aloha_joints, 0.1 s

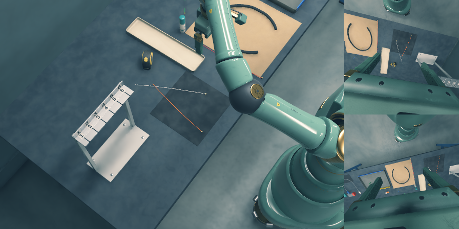R joints 140 36 -88 102 -99 141 -161, 310 -159 579, 0 0 -100, 0 100 0, 110. L joints 124 24 -99 64 164 -134 91, 517 178 506, 0 0 -100, 0 100 0, 110. Torso joints 445. Base. Camera 90 836 1644, 29 -30 -91, -79 -61 -4
[2.167, 0.422, -1.731, 1.123, 2.861, -2.340, 1.587, 1.00, 2.448, 0.637, -1.533, 1.773, -1.733, 2.464, -2.805, 1.00, 0.445, 0.000, 0.000, 0.000]

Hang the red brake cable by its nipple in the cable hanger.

[2.161, 0.420, -1.730, 1.109, 2.858, -2.342, 1.579, 1.00, 2.445, 0.629, -1.538, 1.763, -1.736, 2.463, -2.810, 1.00, 0.445, -0.009, -0.004, -0.036]
